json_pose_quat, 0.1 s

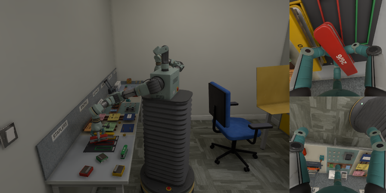R 241 -423 312, 0 0 -100, 0 100 0, 142, tips 0 -82 147, 71 41 147, -71 41 147. L 383 507 44, 1 0 -100, -68 73 0, 15, tips 0 22 133, 9 -8 131, -9 -7 131. Base. Camera -468 1457 799, 40 -85 -33, -91 -42 -3
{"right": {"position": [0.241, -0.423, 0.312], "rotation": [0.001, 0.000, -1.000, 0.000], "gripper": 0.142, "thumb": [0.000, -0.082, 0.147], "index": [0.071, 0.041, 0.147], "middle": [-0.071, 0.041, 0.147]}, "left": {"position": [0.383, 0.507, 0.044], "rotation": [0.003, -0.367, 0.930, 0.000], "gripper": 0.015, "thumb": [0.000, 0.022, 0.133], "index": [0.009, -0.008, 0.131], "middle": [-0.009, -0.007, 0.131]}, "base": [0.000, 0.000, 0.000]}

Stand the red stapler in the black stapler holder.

{"left": {"position": [0.355, 0.487, 0.041], "rotation": [0.001, -0.213, 0.977, 0.000], "gripper": 0.000, "thumb": [0.000, 0.016, 0.130], "index": [0.006, -0.004, 0.128], "middle": [-0.006, -0.003, 0.128]}}
